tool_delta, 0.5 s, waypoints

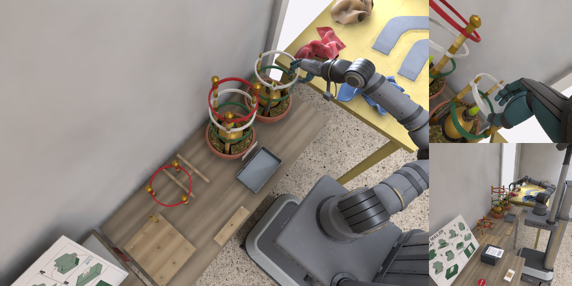R 262 822 584, -23 95 20, -71 -31 63, 25, tips 13 20 105, 20 59 105, 5 58 105. Base. Camera 1106, -1 92 39, 100 2 0

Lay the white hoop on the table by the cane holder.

R501493521500500499486t501511498i500494499m500494498 B500500500
